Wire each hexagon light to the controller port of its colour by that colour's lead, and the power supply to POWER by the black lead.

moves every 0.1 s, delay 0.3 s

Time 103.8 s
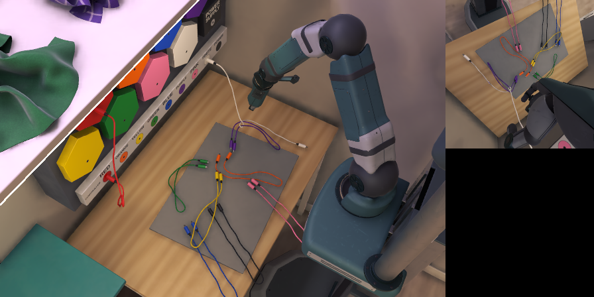C556 R532797508504560580461575447035t516512611i515581612m507543574e566672438

R471530473498515517500t500498504i500505507
R470530473497515518500t500494511i500506513
R469530473496514519500t499493512
R470530473495514519500t500494508i500504506
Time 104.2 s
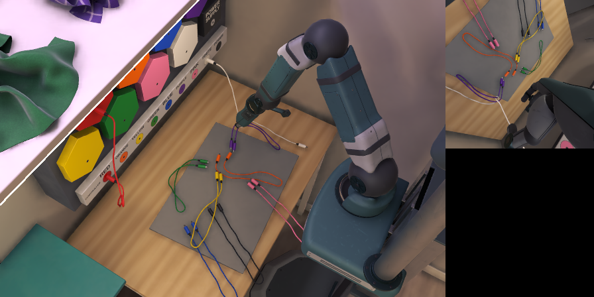C556 R526810495512561578433563461035t516512611i515581612m507543574e557678439

R470530473494513519500t502497504
R470530472493512520500t500499501
R470530472492512520500t500499500
R471530473491512520500
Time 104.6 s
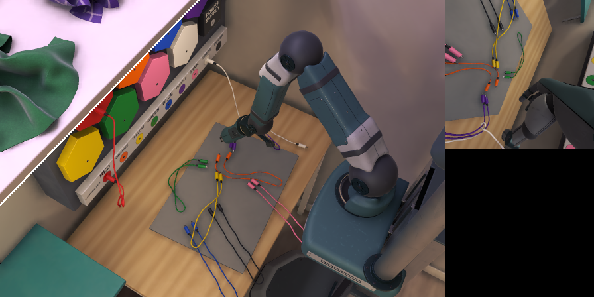C556 R513825483511569571410538478046t515505623i515588625m507543574e545689441

R472531474490511520500t499499500
R474535475490510518500
R478537479491508516500
R486536487494504510500
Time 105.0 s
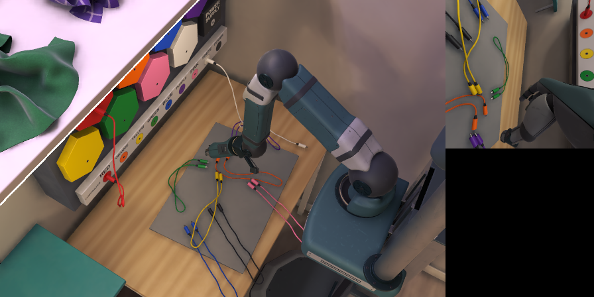C556 R500838472502579561401508493048t516503624i515590625m507543574e533703440

R494530494
R499518498
hold
hold
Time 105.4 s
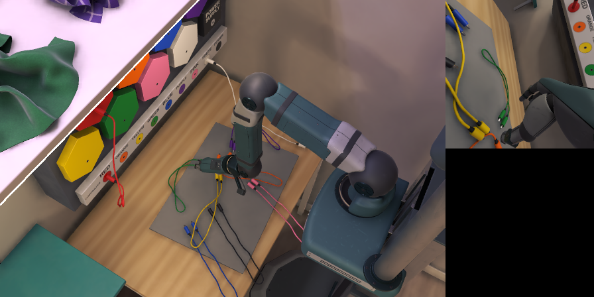C556 R492853463491586551401486505049t515503624i515590625m507543574e524722439

R500500500500500500500
R499501500
R498507498500499500500
R497513496
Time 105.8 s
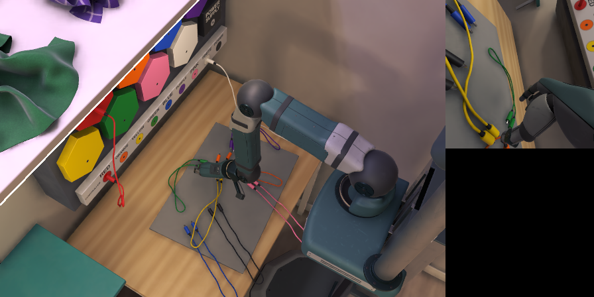C556 R491858463490586551401486505049t515503624i515590625m507543574e524726439

R498515498
R499513499
R500510500
R500509499
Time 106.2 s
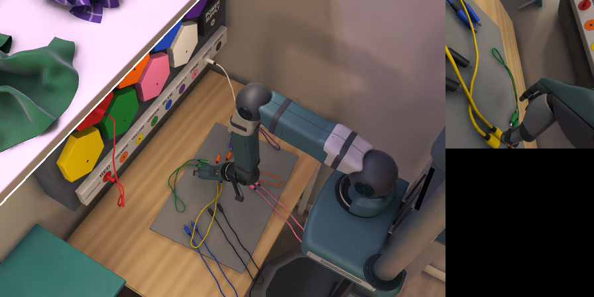C556 R490862462490586551401486504049t515503624i515590625m507543574e523729439

R501507499t502499500
R502503500
R508501501500501500500
R513500502500502500500t502501500
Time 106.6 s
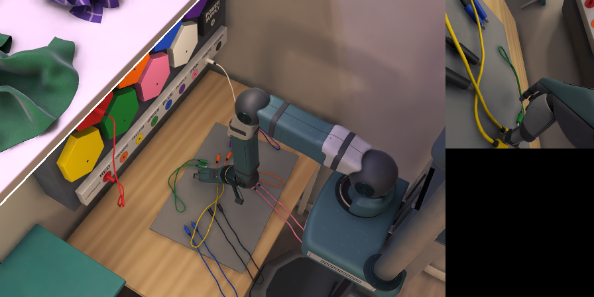C556 R490866462490586551401486504049t513502624i515590625m507543574e522734439

R517499503500503500500t501500500
R518500503500503500500t499500500
R517500503500503500500t499500500
R515500503500503500500t499501498i500497496
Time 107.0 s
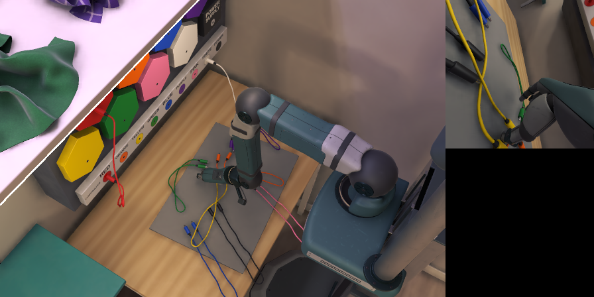C556 R493866462491586551401486506048t516503624i515590625m507543574e523735440

R509500503500501499500t501508493i501488482
R502501502500499497500t501511484i501489483
R498501502500499497500t500510484i501491487
R497501503500499497500t500509488i501491496
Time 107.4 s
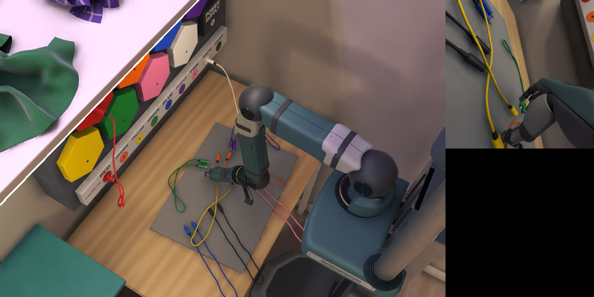C556 R501866463493586551401486510045t515505624i515587623m507543574e525735443

R497502503500498496500t501510495i502489499
R497503502500498496500t502511498i501493500
R497503501499498497500t501509500i500495501
R497503501499499497500t500498500i500499500
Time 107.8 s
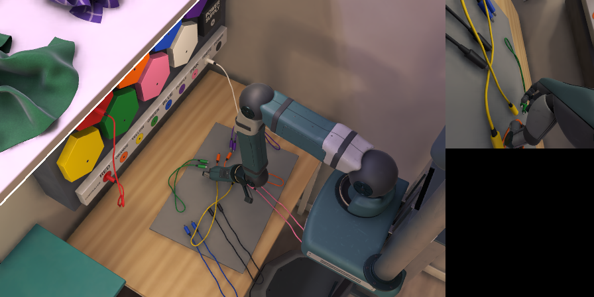C556 R501867464496586551401491508025t516518607i517573607m507543574e525734443

R497503502500498497500t499502498i501493497m500500498
R498503502500498497500t500499500i500499500m499500500
R498503501499499497500t500502500
R498503501499499498500t500501500i500499500m500500501
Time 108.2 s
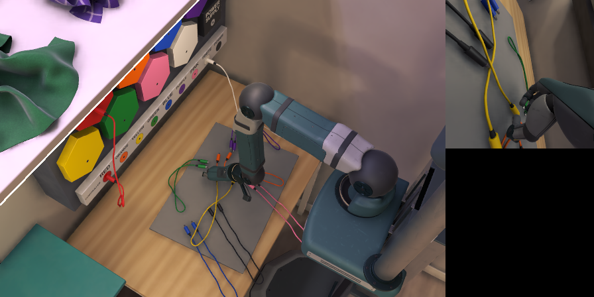C556 R499868465500586550400496506014t517525606i517566608m507543574e525734443

R499504501500499499500t501508497i502492496m500500498
R500504501t500502499i500498499m500501500
R500504500t500500501i499503501m500500501
R500504500t500498502m500500502
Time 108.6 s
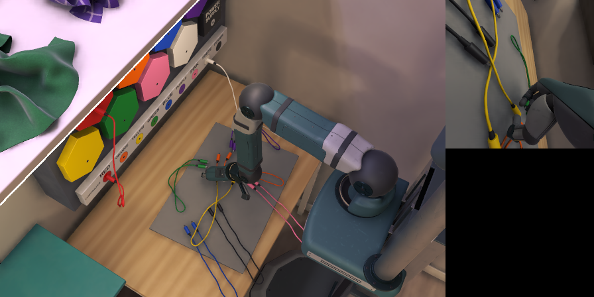C556 R499870466502587550400500504011t517527606i518564607m506543574e525734443

R500504500
R500504500i500501501
hold
hold
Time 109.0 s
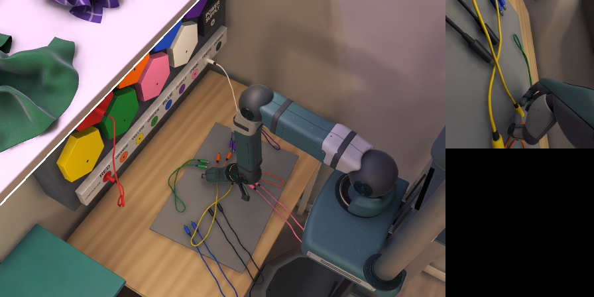C556 R499871466502587550400500504010t517529606i518565607m506543574e525736443

hold
hold
Rt500505500i500495500
hold
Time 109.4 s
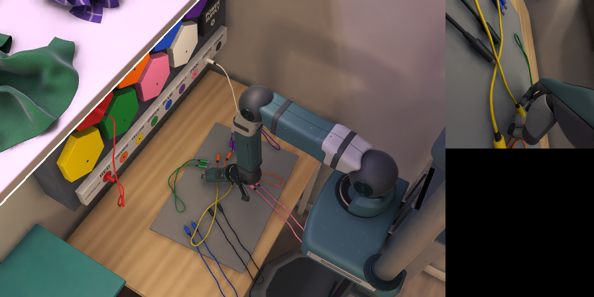C556 R499872466502587550400500504010t517529606i518565607m506543574e525736443

hold
Ri500495500
hold
Rt500501500i500498500
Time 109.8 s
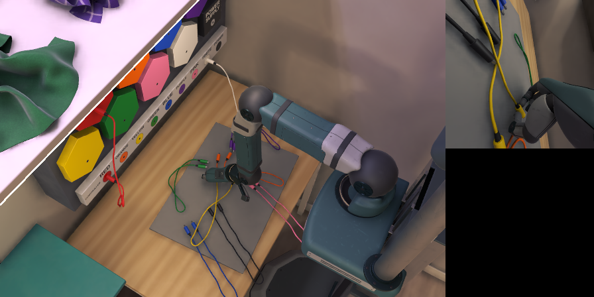C556 R499872466502587550400500504004t517533606i518561607m506543574e525736443

Rt500499499m500500499
Ri500499499m500500497
Rt501501499i501498499
Rm500500497
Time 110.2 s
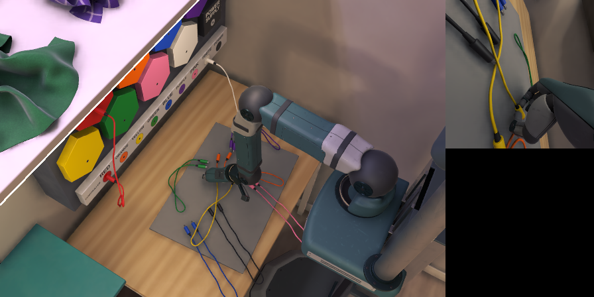C556 R498872466502587550400500504002t517534607i518559608m506543574e525736443

Ri500498500m500500497
hold
hold
Rm500500499
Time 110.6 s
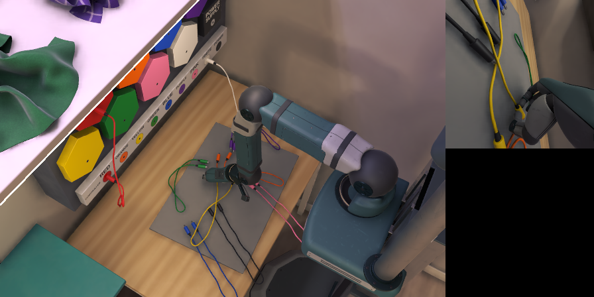C556 R499872466502587550400500504002t518533606i519559607m506543571e525736443

hold
R501499500t500505498i501495498
R502494499t501511495i502489495
R506485497t501515493i503486492m500501498
